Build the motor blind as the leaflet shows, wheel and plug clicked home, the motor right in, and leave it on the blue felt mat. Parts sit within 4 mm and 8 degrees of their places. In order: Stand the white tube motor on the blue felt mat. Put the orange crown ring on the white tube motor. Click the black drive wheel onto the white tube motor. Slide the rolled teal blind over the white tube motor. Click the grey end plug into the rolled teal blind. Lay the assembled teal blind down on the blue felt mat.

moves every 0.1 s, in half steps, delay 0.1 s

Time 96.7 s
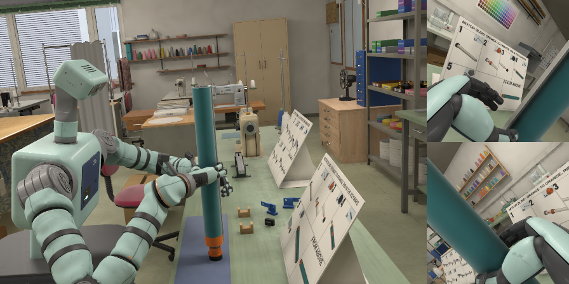C512 R489578540507501600600500493043t513509604i517565605m503566605e426615446 L491605561484525405401501517041t513487604i517434605m503434606e437608669

L484544512532486492500
L482544512532486492500
L482542510532488490500
L486536508528490492500
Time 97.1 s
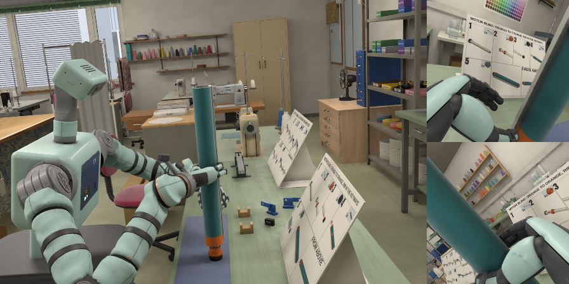C512 R490578540507501600600500493043t513509604i517565605m503566605e426615446 L488616564497548412400505507041t513487604i517434605m503434606e432614668

L488528508522490494500
L492514504
hold
hold
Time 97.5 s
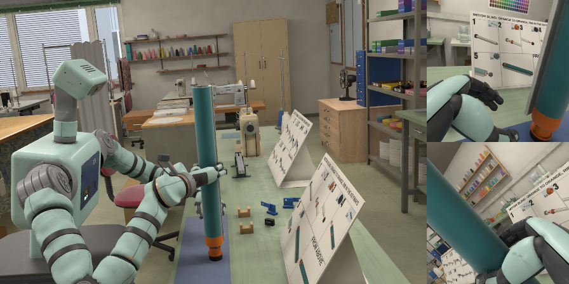C512 R489578540507501600600500493043t513509604i517565605m503566605e426615446 L487623566505561421400509501041t513487604i517434605m503434606e431618667

hold
R496496502500502500500t502526495
R496496502498510500500
R496496502498514500500
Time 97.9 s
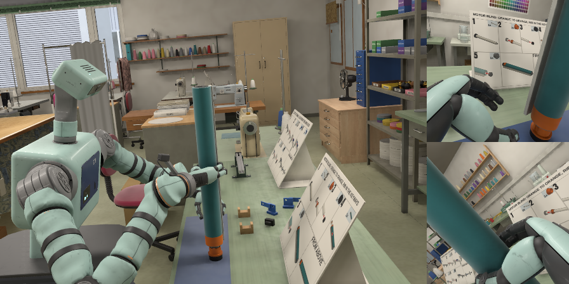C512 R489578540508501600600500492043t513509604i517565605m503566605e426616447 L487623566505561421400509501041t513487604i517434605m503434606e431618667

R496496504498516500500
R496498502498514500500
R496502500
R498504500
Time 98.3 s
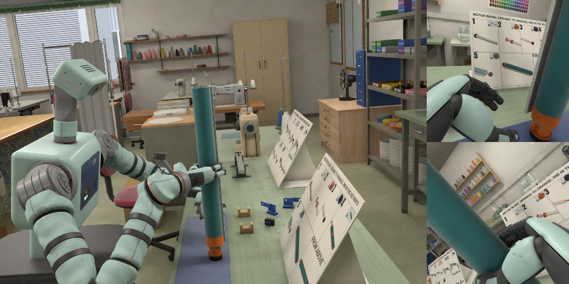C512 R490578540519503598598500481043t512509604i517565605m503566605e426621452 L487623566505561421400509501041t513487604i517434605m503434606e431618667

R498506500
R498508500
R498508500
R498508500
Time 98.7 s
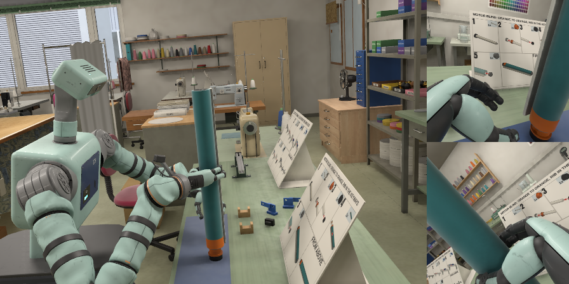C512 R490580540519503598598500481043t513509604i517565605m503566605e425623452 L487623566505561421400509501041t513487604i517434605m503434606e431618667

R498496500500500500500
hold
hold
hold
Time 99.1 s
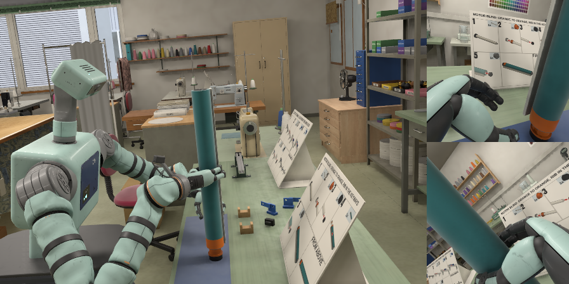C512 R490580540519502598598499481043t513509604i518565605m503566605e425623452 L487623566505561421400509501041t513487604i517434605m503434606e431618666

hold
hold
hold
R498494500
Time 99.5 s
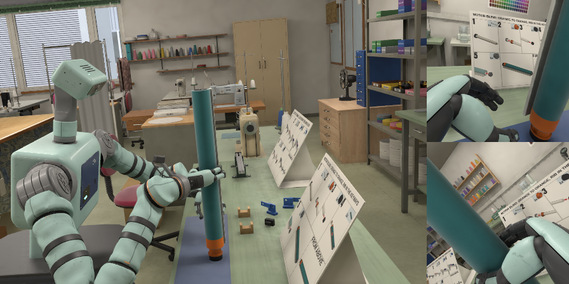C512 R489580540519502598598499481043t513509604i517565605m503566605e425623452 L486623566505561421400509501041t513487604i517434605m503434606e431618667

R498488500
R496488498
R494490496
hold
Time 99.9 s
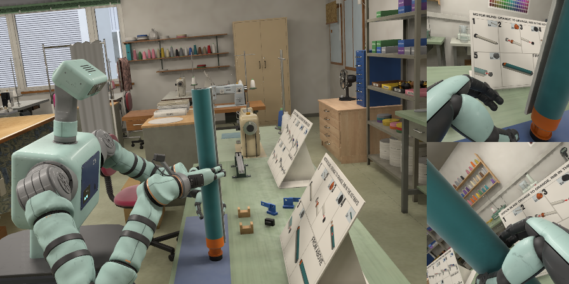C512 R489579540519503598598500481043t512510604i517565605m503566605e425622452 L487623566505561421400509501041t513487604i517434605m503434606e431618666

hold
hold
hold
hold
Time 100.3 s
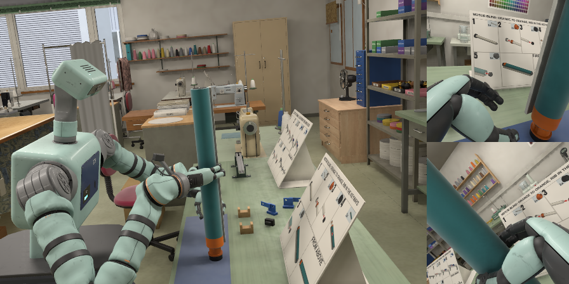C512 R489579540519503598598499481043t512510604i517565605m503566605e425622452 L487623566505561421400509501041t513487604i517434605m503434606e431618667

R496498500
hold
R496500502
R496504502
R496506500
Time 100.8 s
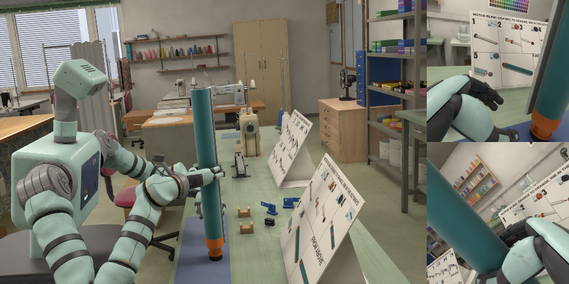C512 R489579540519502598598499481043t512510604i517565605m503566605e425622452 L487623566505561421400509501041t513487604i517434605m503434606e431618667

R498506500
R498506500
R496506500
R496506500
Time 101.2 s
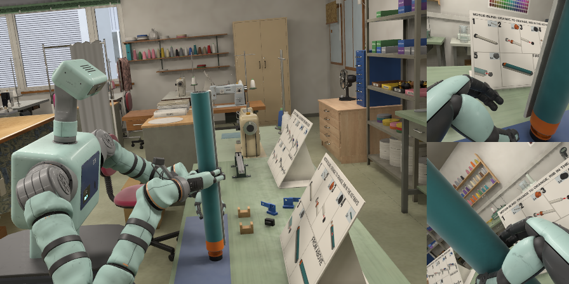C512 R489581540519502598598499481043t512510604i517565605m503566605e423624452 L487623566505561421400509501041t513487604i517434605m503434606e431618667

R498506500
R498506500
R498506500
R498506500
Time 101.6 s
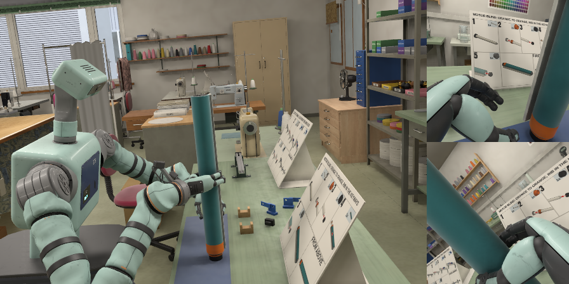C512 R489584540519502598598499481043t512510604i517565605m503566605e421625452 L487623566505561421400509501041t513487604i517434605m503434606e431618667

R496506500
R496506500
R498496500500500500500
hold
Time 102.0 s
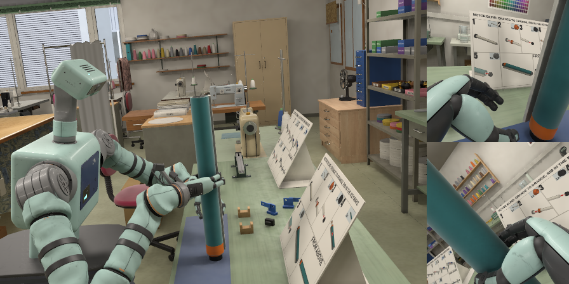C512 R489585540519502598598499481043t514509604i518565605m503566605e420626452 L486623566505561421400509501041t513487604i517434605m503434606e431618667

hold
R498498500
hold
hold
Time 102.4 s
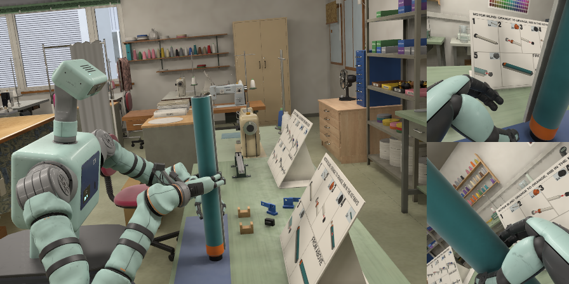C512 R489584540519502598598499481043t513510604i518565605m503566605e421626452 L487623566505561421400509501041t513487604i517434605m503434606e431618666

hold
R498498500500500502500 L502490528504492502500t500498501i500502500m500503500
L506484558510482504500t500495501i500505500m500506500
L508480582514476504500
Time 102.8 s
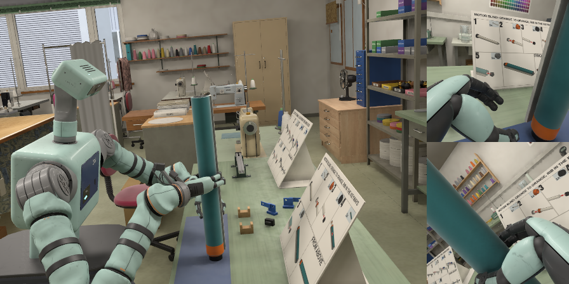C512 R489584540519502598598499481043t513510604i518565605m503566605e421625452 L487622569506562422400508499040t513487604i517434605m503434606e430617668

L509476596516470506500t500495500i500505500m500506500
L511474602516468508500t500499500i500501500m500501500
L513474604516468508500t500493498i500505499m501503499
L513474604518468506500t500498500i500502500m500501500e476428544
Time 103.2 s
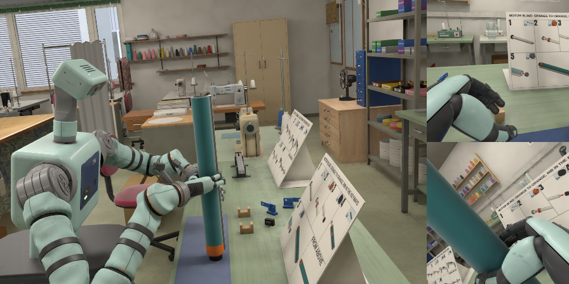C512 R489584540519502598598499481043t513510604i518565605m503566605e421625452 L490618589519570432402505479029t513482605i517440605m503441606e425607678

L511474604518468506500t500494499i500504499m500503499
L511472604518466506500t501487497i500508498m500505498
L513472604518466508500t500498500i500501500m500501500
L513474604518468508500t500504501i500498501m500498501
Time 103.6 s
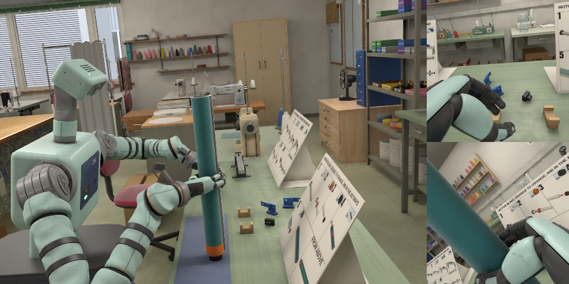C512 R489584540519502598598500481043t513510604i518565605m503566605e421625452 L494613613530579447410505456019t513475604i517445604m503444605e419591687

L513476604518468506500m500497501
L505480602518466506500
L493486598518466508500
L470502590520466508500
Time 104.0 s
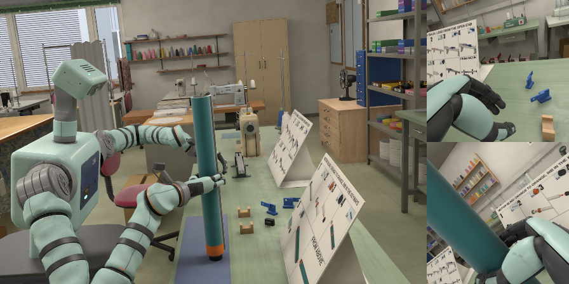C512 R489584540519502598598500481043t513510604i518565605m503566605e421625452 L497609636536587465423507437023t513478604i517443605m503442605e412577691

Rt500526495m501491499 L450518582520466508500
L436526576518466508500
L430532574518468508500
L436538576518468508500
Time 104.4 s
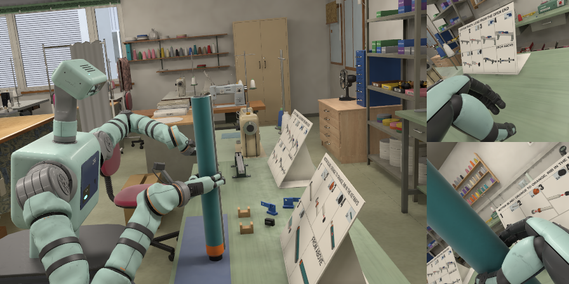C512 R489584540519502598598500481043t513510604i518565605m504566606e421625452 L488613655537592487440512421024t513479605i517443605m503442605e404563693

L448546576518466508500
L466556578518466508500
L480564578518468508500
L488558568516472506500
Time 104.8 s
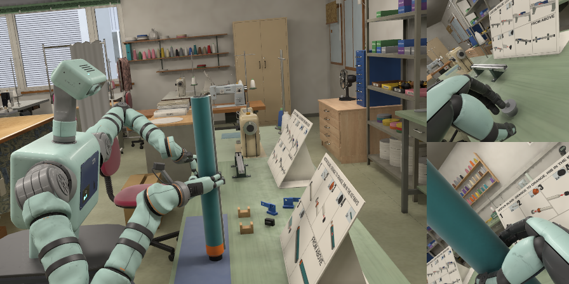C512 R489584540519502598598500481043t513510604i518565605m504566606e421625452 L477623672533594507460521411024t513479605i517443605m503442605e401558692

L490546552512478504500
L494524528508488502500
L496506506504496502500
hold
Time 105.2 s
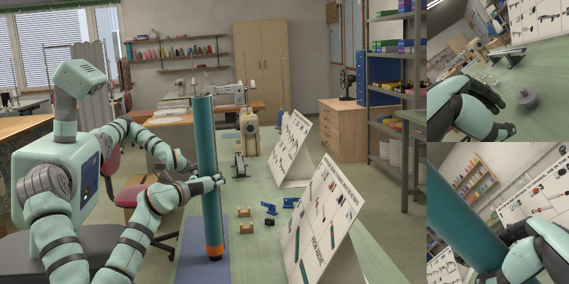C512 R489584540519503598598500481043t513510604i518565605m504566606e421625452 L475634684528594520473527408024t513479605i517443605m503442605e401571694

hold
L498496500
hold
L506490504498500500500
Rt502526495m500491498 L518478510494500500500
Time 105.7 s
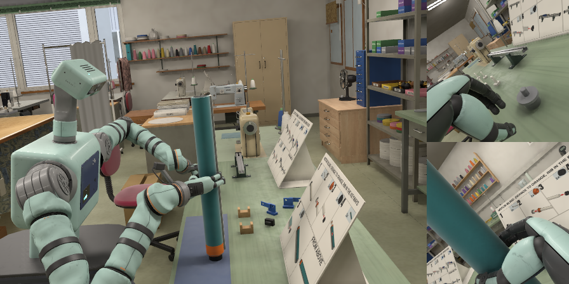C512 R489584540519503598598500481043t513510604i518565605m504566606e421625452 L475634684527594520474527408024t513479605i517443605m503442605e401571694

L536476518488500500500
L556486528486500500500
L558502528488500500500
L540518520490500500500
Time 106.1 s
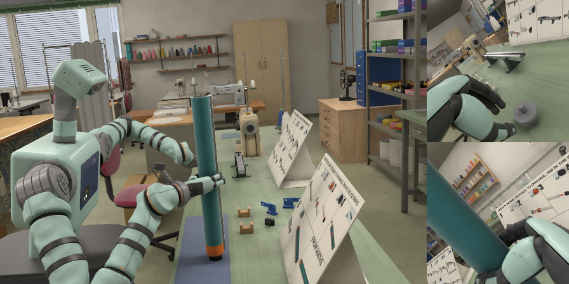C512 R489584540519503598598500481043t513510604i518565605m504566606e421625452 L483631688526596513474520406024t513479605i517443605m503442605e403571694

L520522510
L506520502
L500514498
hold
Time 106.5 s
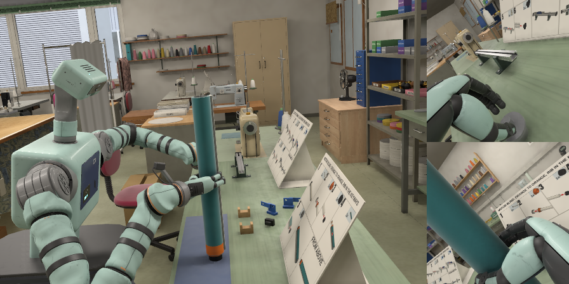C512 R489584540519503598598500481043t513510604i518565605m504566606e421625452 L490636691526596509474516405024t513479605i517443605m503442605e405578693

L498500498500500500500
hold
L498496500
Lt500494500i500505500m500505500
